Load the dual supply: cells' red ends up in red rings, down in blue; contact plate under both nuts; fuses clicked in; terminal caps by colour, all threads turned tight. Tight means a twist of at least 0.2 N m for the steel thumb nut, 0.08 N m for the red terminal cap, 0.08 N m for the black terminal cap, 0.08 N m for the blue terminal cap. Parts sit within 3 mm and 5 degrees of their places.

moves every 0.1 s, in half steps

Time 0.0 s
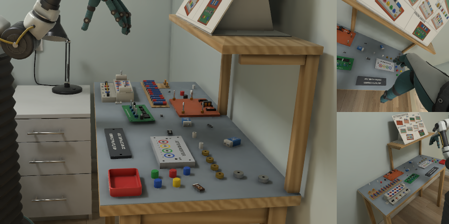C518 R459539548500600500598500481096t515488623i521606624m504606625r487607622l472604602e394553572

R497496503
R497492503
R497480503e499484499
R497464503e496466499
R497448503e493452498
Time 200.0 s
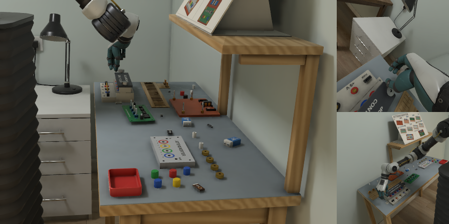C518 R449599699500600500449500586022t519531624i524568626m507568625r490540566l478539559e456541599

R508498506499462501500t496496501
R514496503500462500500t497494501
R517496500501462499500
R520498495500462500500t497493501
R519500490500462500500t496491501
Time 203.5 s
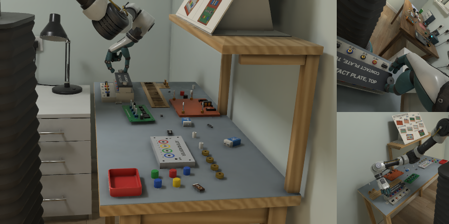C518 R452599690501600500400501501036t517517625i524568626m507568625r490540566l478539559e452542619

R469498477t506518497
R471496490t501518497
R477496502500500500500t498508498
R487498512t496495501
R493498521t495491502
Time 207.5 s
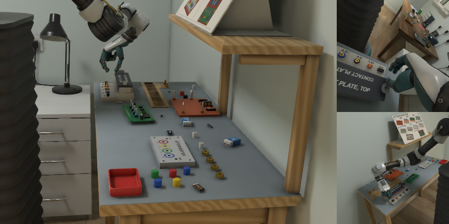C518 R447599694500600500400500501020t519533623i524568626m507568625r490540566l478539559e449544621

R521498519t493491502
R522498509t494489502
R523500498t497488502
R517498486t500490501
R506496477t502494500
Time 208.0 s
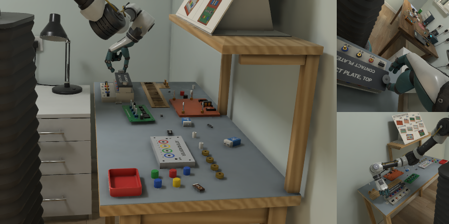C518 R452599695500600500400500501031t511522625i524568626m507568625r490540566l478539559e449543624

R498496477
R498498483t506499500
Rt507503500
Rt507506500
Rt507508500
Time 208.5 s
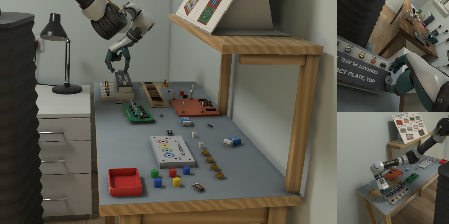C518 R452599693500600500400500501036t511517625i524568626m507568625r490540566l478539559e451542621

Rt508510500
R490496487t508511500
R485498476t508512499
R478498471t508515498
R471498478t507518498
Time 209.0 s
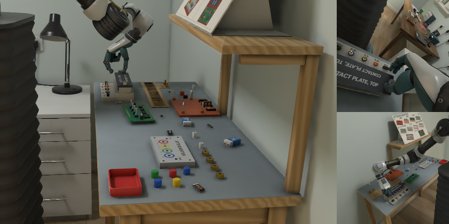C518 R450599689501600500400501501032t520521625i524568626m507568625r490540566l478539559e453542617

R469498491t503518497
R477496505t499509498
R487498515t496497501
R495498521t495492502
R501498524t496492501
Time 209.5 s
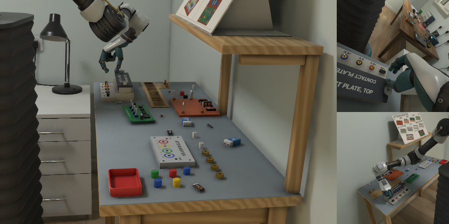C518 R446599691500600500400500501023t518530624i524568626m507568625r490540566l478539559e450544618

R508496526
R515498524t495493501
R522498517t495491501
R524500508t495488502
R523500495t496486502
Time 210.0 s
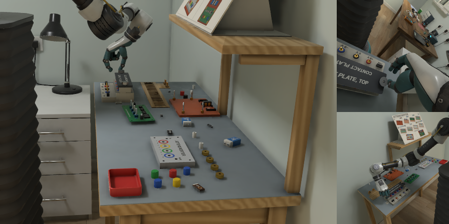C518 R450599696500600500400500501025t512528624i524568626m507568625r490540566l478539559e448543625

R526498484t499489502
R529496475t501494501
R526496478
Rt507498501
Rt504503500
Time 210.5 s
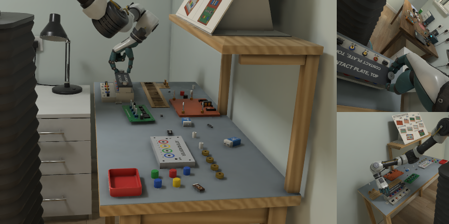C518 R456599692500600500400500501034t514519625i524568626m507568625r490540566l478539559e452541623

Rt502505499
Rt500506499i500498500m500498500
Rt500508500i500494500m500495500
Rt500502500m500495500
Ri500493500m500494500
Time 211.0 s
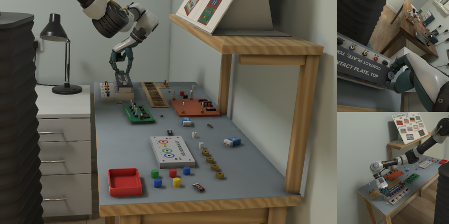C518 R456599692500600500400500501026t515523625i524564626m507565626r490540566l478539559e452541622

R496498499t501510498i499495499m500497499
Rt501513497i499496498m499497498r500500498l501501499
Rt501512497i499495498m499496498l501501498
Rt500510498i499494498m500495498r500500497
Rt500510498i499493498r500500497l500500497
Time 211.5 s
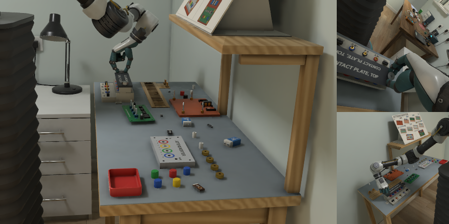C518 R456599692500600500400500501018t516530624i524562625m506563625r490540564l479540558e452541622

R497498500500522500500t500511498i499492498m500494498r500500497
R497498500500558500500t500512497l500500498
R496498499501584499500t501513496i499492497m499493497r500501498l500501498
R497498500501594499500t503514496i498492497m499492497r500501498
R499498501500592500500t506515496
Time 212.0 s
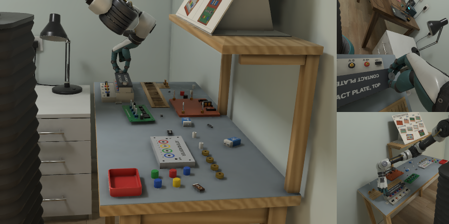C518 R456599692500600499418501557015t510531624i524560625m506562625r490541560l478540554e460536607

R499498501501584501500t508516496i498492498m500491497r500501499
R499498504501578499500t509516495i498491497m500491496r500501499l500500499
R499498504501574499500t510517495m500490496
R499498504501574499500t511519494i497490497m500489495r500501499
R496496501501574501500t512520493i497489496l501501499
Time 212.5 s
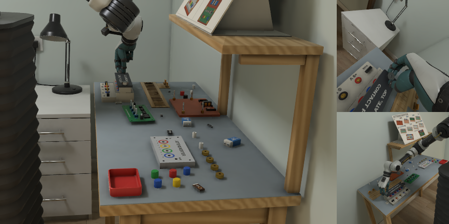C518 R456599692500600500472500596014t509531624i525560625m507561625r490542558l478540553e463532592

R496496501501578501500t513522493r500501499
R496498501500582500500t514523491i497488495m499489495
R496496501499588499500
R496496501499592499500t517525491i496487495r499500499l500500499
R496496501499594499500t518524490i496485494m499490495r499500498
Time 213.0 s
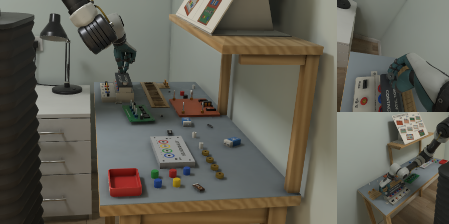C518 R456599692500600500544500590012t506533623i525561625m507559624r490543557l479541552e446548588

R496496501499586499500t520524490
R490496504500552500500t510522492i498487496m499492497
R489494505500520500500t510522492i497485495m500493498
hold
hold
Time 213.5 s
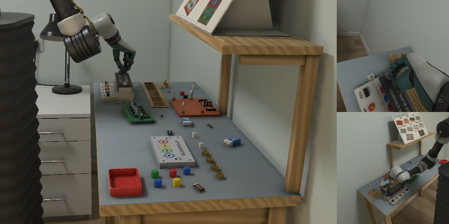C518 R457599691501600500570499571002t505541620i525561626m506555623r490543556l478541551e433557593

R489498505499496501500t512517494i496484495
R489498505500490503500t511507498i497491497m500499499r500499502l500500501
R490498504500476503500t510493503i499501499m500508502r500499504l501499503
R490498504501462501500t508485504i500506499m500513502r500499506l501498505
R490498504500470500500t510484504i499506499m500513502r500499504l500499504
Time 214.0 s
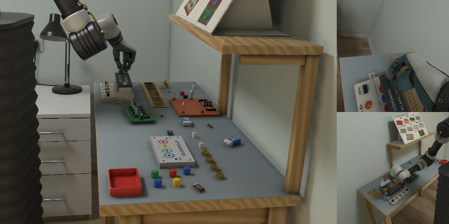C518 R456599691501600501555499583018t508532623i524565625m506565625r490541561l479540555e439554590

Rt513485503i499505500m500509501r500500502
R496500504499498501500t506494501i499502500m500502500r500500502l500500502
Rt501500500
Rr500500502
Rt498502500r500500502l500500502
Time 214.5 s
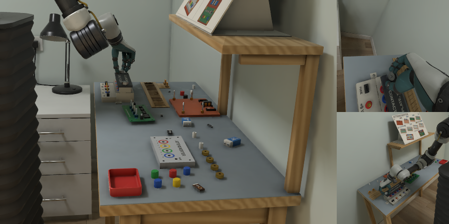C518 R456599692500600500554500584029t516524625i523568625m506569625r490541564l478540558e440553590

hold
Rt499506500i500496500m500495500r500499502l501499501
hold
Rt500506500i500495500m500495500l501500500
Rt500500499i500495500m500495500
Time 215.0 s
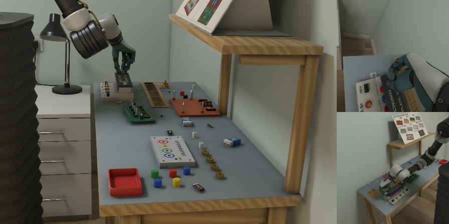C518 R456599692500600500554500584020t515529625i523564625m506564625r490540566l479539559e440553590

Rt500500499i500495500m500495500
Rt501507498i500498499m500498499
Rt502519495i499494498m500495497r500500498l500500498
Rt503529490i498490496m499491495r500500497
R499498501500518500500t504530488i498487495m499488494l501500497
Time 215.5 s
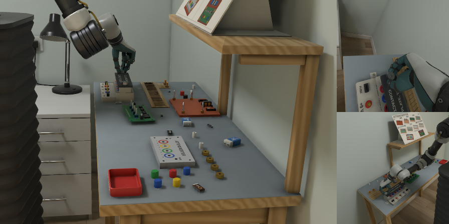C518 R456599692500600500554500584016t514531624i523563625m506562625r490540564l479539558e440553590

R500498503500552500500t504529489r500500497
R499498504500578500500r500500497l501501498
R499496504499588499500t507528489r500500497l500500498
R500496503499590499500t511528489m500487494r500500497l500500498
R501496501499588499500
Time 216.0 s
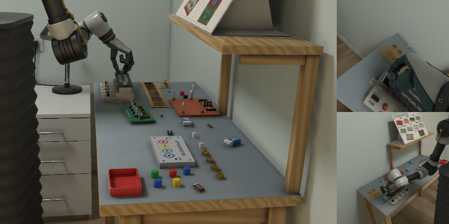C518 R455599692499600501596501529013t508532623i524559624m506563625r490540560l479540554e422563603

R503496500499568499500t513528489r500501497l500501498
R501496499499536499500
Rt517528489i497492498m499485494r500501498l500501498
hold
Rt520529488i498493497m499484493r500501499l500501499
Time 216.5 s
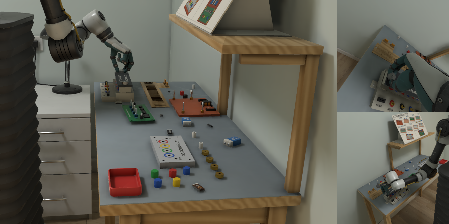C518 R455599693500600500600500507013t506532623i524558624m506563625r490541557l478541551e417563612

Rt511515496i499496498m499492497
Rt499500500i500500499m500499500r500500501l500500501
Rt499498500i500502500m500502500r500499501
Rt500496500i500504500m500504500
Rt504494500i500507500m500506499r500500502l500500501
Rt508494501i500508501m500503500r500498503l500500502
Rt508497501i499506501r500500505l501497503
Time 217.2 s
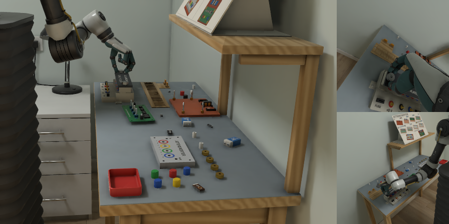C518 R456599692500600500600500506027t509525624i525565624m506569625r490540560l478541553e417563612

Rr500500504l501498504
R497492500r500501503l500500502
R499480499t501501500r500500502l500500502
R499464499500498497500t501501500r500500502l500500502
R497450500500496494500r500500502l501499502
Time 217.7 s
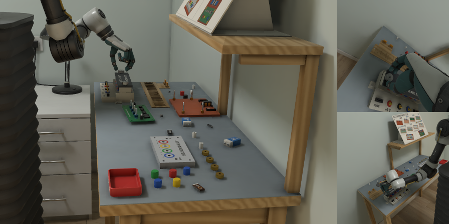C518 R456596692500600500600500507028t514525624i524568625m506568625r490540565l478539558e417563612

R497454500500494494500
R497474500l500500501
hold
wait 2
Rt500499500i500502501m500499500
Rt500491502i499511503m499492496
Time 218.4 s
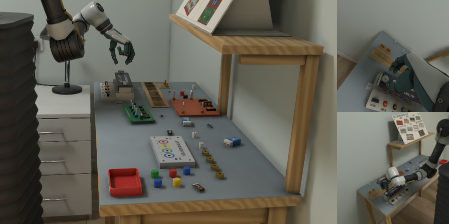C518 R456590692503600500599497510028t515525624i524568625m506568625r490540566l478539559e418563612

Rt500478502i496524502m499479478
Rt501469499i496531498m500477461
Rt501472497i493525496m499488460
Rm500496476
Rm501500489
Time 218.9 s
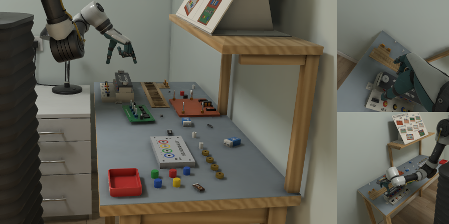C518 R456590692503600500600497510070t515490624i516605624m505545580r490540566l478539559e418563612

Rm501499494
hold
R500496500t500511501i500489501
R503498503
R506498506501500499500t500514501i500486501
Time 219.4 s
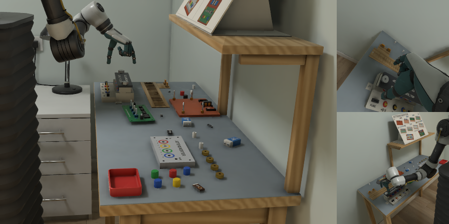C518 R456590692503600500600497510062t515494624i515598625m506544574r490540566l478539559e418563613

R508500509t500512500i500487500
R511502512500498497500t499512500i499487500
R517504514t500512500i500488500
R524504516t500511500i500488500
R529504519501498499500t500510500i500488500
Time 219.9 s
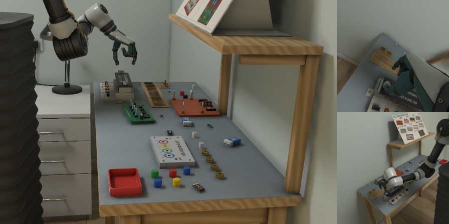C518 R461592696504600500599496510030t515515625i515577625m506544574r490540566l478539559e421562615

R532506522t500509500i500488500
R538510525500498497500t500509500i500488500
R542510526t500510500i500495500
R543510525500498497500t500505500
R546510525t500507498i501491498m500500499r500500499
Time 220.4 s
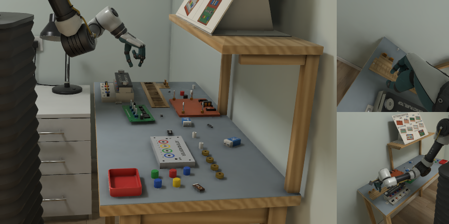C518 R471595702506600500599494512010t515528625i515563626m506544574r490540566l478539559e426559620

R548510524500498497500t500504500i500497500m500500501r499500500
R548512524501498499500t501508498i501493498m500500499
R548512521503498497500t502517495i503486494m500500497r500500497l501501498
R546512519501498496500t500502499i500498499m499500500r501500500l501500500
R548512518500498497500t500505499i500496499m500500499r500500499l500500499
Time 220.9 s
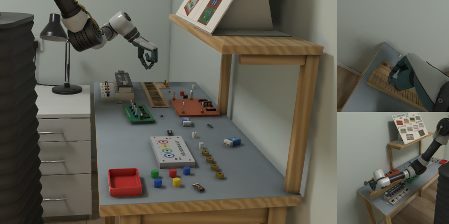C518 R484599708507600501599493514000t516540622i517552622m506544572r490540564l479539558e430555627

R546514516500498497500t499494502i498507503m500500502r500500502l500500501
R545514515t500502500i500500501m500500499r500500499l500500499
R542514512501498499500t499494502i499508502m500500502r500500501l500500501
R538512511503496497500r500500501
R532512508i499505501
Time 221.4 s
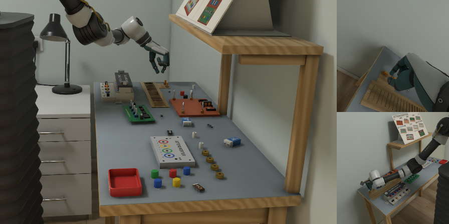C518 R497603712509600501598491516001t515535624i516559625m506544574r490540565l478539559e433550634

R524512505500498497500
R518510502
R511508500
R506504500
R501502499
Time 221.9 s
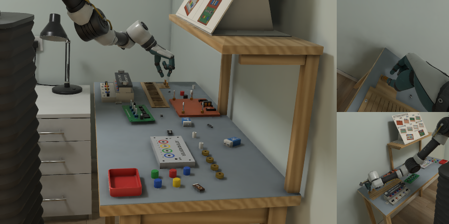C518 R501607713510600501598490517004t515533624i516560625m506544574r490540566l478539559e434548638

R499502499501500499500
hold
hold
hold
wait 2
R499494496
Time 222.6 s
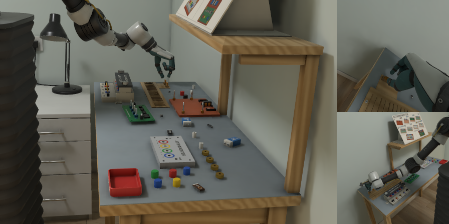C518 R502608713510599502598490517004t515533624i516560625m506544574r490540566l478539559e433548638

hold
hold
hold
R497510500
R497522500
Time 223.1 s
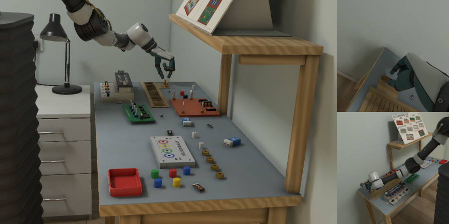C518 R502609713510599502598490517004t515533624i516560625m506544575r490540566l478539559e433548638

R497524500
R499516499
hold
hold
hold
hold
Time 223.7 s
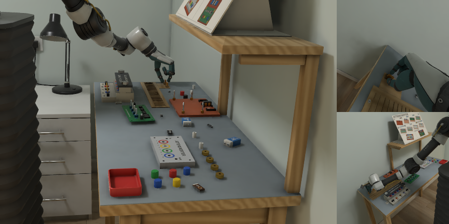C518 R502613713510599502598490517004t515533624i516560625m506544574r490540566l478539559e432547640

Rt500506500i500495500
hold
Rt500506500i501495500
Rt500505500i501495500
Rt500501500i500497500
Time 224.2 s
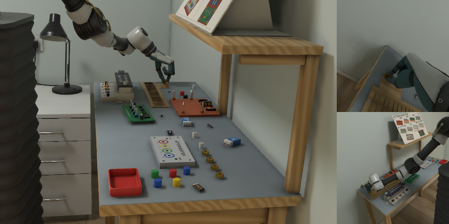C518 R502613713510599502598490517000t515538625i516556626m506544574r490540566l478539559e432547640

Rt501507497i501493497m500500499r500500499
Rt501513495i502488495m500500497r500500497l501500497
Rt502517493i503486493
Rm500500497r500500497
R499490499i502486494m500500497r500500497l501501498
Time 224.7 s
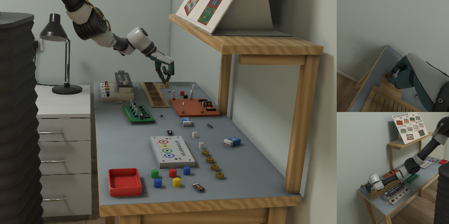C518 R502613713510599502598490517000t515540624i517554625m506544571r490540562l479539556e432547640

R499482499m500500497l501501498
R496470496m500500497r500500497l500500498
R490464490m500500497r500500497l500500498
R471468478
R448476466t502515495m500500497r500501498l500501498
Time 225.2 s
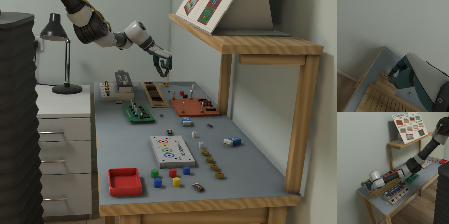C518 R498606711510599502598489517000t515540624i516555625m506544567r490540559l479540553e434550634

R429488460
R423496463m500500497r499501498l500501498
R440500475
R462498487
Rm500501499r500502499l500501499
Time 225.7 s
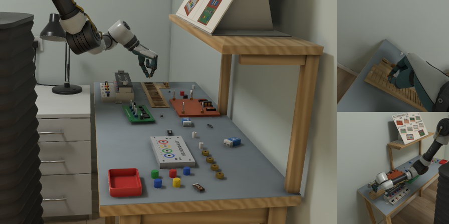C518 R484606704510599502598489517000t515540624i516555625m507544563r490541556l478541551e430557622

R494498497
R499496499
hold
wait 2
R499496501
R499498501
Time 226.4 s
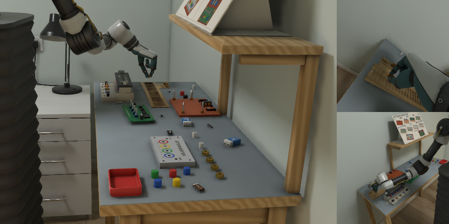C518 R484606704510599502598490517000t515540624i516555625m507545563r490543556l478542550e429557621

R499498501
hold
hold
hold
B500504500
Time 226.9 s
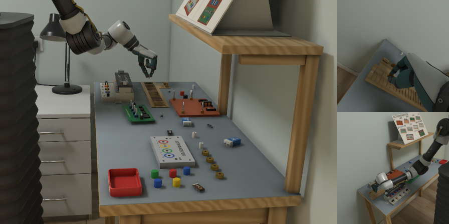C518 R484606704510599502598490517000t515540624i516555625m507545563r490543556l478542550e429557622

B499514500
B498524501
B498526501
B499517500
hold
